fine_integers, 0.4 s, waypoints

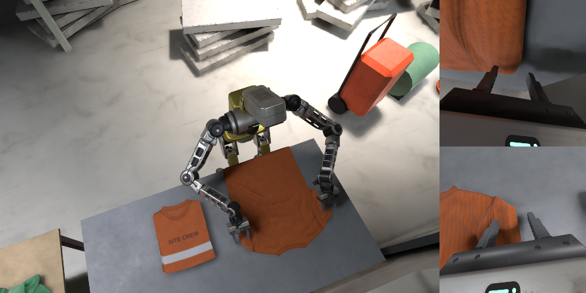R 584 -277 831, 64 0 -77, 0 -100 0, 61. L 598 245 830, 64 1 -77, -1 100 1, 60. Base. Camera 799 -421 2430, -44 13 -89, 35 94 -4
58445,-27662,83075,29503,50,10753,6077,59822,24491,83045,-47,24453,93,6026,0,0,0

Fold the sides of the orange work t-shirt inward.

58447,-27655,82210,29507,46,10741,6077,59820,24502,82157,-48,24456,92,6026,-13,0,0
